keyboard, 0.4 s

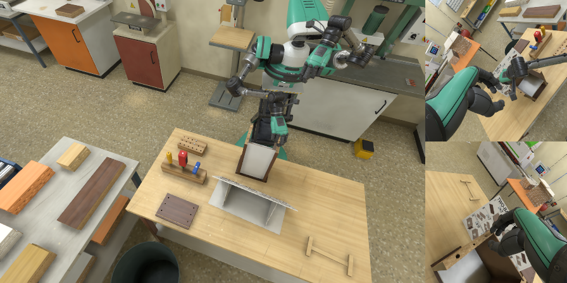R 352 845 647, 2 99 -10, 19 -10 -98, 16, tips 15 31 124, 24 61 125, 6 62 126, -10 40 66, -22 39 59. L 423 565 784, 6 100 0, 66 -4 75, 22, tips 15 -28 124, 24 -66 126, 7 -65 125, -10 -40 66, -21 -39 59. Base. Camera 1209, 2 80 60, 100 -3 0

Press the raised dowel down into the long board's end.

R> a2 f21
